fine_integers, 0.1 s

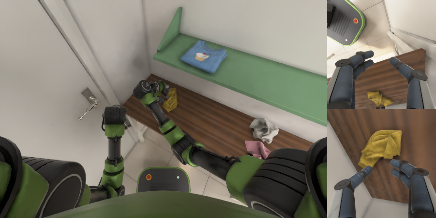R 596 -3 892, 26 -27 -93, -64 67 -38, 40, tips 0 -29 145, 12 28 147, -12 28 146. L 412 227 877, 7 -4 -100, 83 55 4, 34, tips 0 26 145, 12 -25 146, -12 -25 146. Base. Camera 101 1 1531, 52 0 -85, 0 -100 0
59609,-302,89154,-10993,27327,-5290,3962,0,-2896,14533,1152,2755,14654,-1151,2797,14645,41219,22682,87719,14496,26908,-14,3414,0,2617,14512,1152,-2506,14629,-1151,-2509,14643,0,0,0

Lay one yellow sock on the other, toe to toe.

57477,1216,88795,-9336,27993,-5906,4003,0,-2936,14527,1152,2766,14648,-1152,2808,14638,41221,22675,87720,14495,26906,-16,3405,0,2690,14480,1151,-2503,14635,-1151,-2497,14649,2,8,7
